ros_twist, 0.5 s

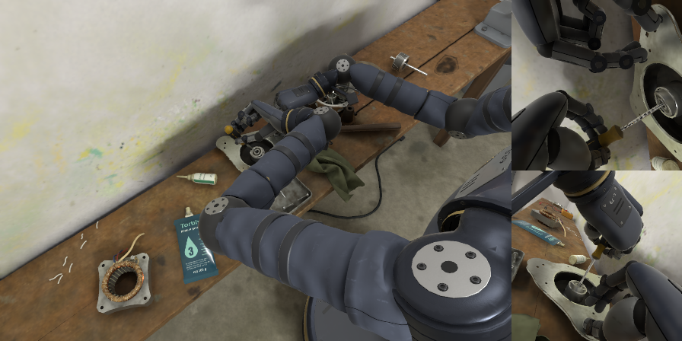R 546 -9 48, 2 50 -87, 37 80 47, 12, tips 14 32 125, 24 60 126, 7 59 126, -10 40 66, -22 39 60. L 570 109 111, 38 80 -46, -90 43 0, 14, tips 15 -32 124, 24 -60 125, 6 -62 126, -10 -43 56, -22 -42 51. Base. Camera 137 405 783, 41 -33 -85, -66 -75 -3

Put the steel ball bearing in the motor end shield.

right_twist: {linear: {x: 0.000, y: 0.000, z: 0.000}, angular: {x: 0.00, y: 0.00, z: 0.00}}
right_gripper: {position: 0.010}
right_thumb: {thumb_x: 0.002, thumb_y: 0.007, thumb_z: -0.001}
right_index: {index_x: 0.000, index_y: 0.000, index_z: 0.000}
right_middle: {middle_x: 0.000, middle_y: 0.000, middle_z: 0.000}
right_ring: {ring_x: 0.000, ring_y: 0.000, ring_z: 0.000}
right_little: {little_x: 0.000, little_y: 0.000, little_z: 0.000}
left_twist: {linear: {x: 0.006, y: 0.016, z: -0.008}, angular: {x: -0.19, y: 0.07, z: -0.01}}
left_gripper: {position: 0.000}
left_thumb: {thumb_x: 0.002, thumb_y: 0.002, thumb_z: 0.001}
left_index: {index_x: 0.000, index_y: 0.000, index_z: 0.000}
left_middle: {middle_x: 0.000, middle_y: 0.000, middle_z: 0.000}
left_ring: {ring_x: 0.000, ring_y: 0.000, ring_z: 0.000}
left_little: {little_x: 0.000, little_y: 0.000, little_z: 0.000}
cmd_vel: {linear: {x: 0.000, y: 0.000}, angular: {z: 0.000}}
